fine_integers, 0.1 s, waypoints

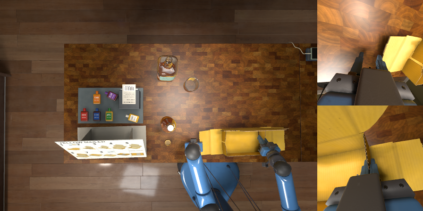R 519 -116 24, 58 4 -82, 5 -100 -2, 6. L 483 287 24, 1 -24 -97, 6 -97 24, 39. Base. Camera 692 519 1175, 2 -1 -100, 1 -100 1
51875,-11611,2402,-29608,-609,-9401,641,48266,28690,2431,28956,851,114,3939,0,0,0

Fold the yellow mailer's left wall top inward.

51879,-11423,1972,-29618,-757,-9537,0,48390,26942,3712,27557,794,112,4010,22,-44,0
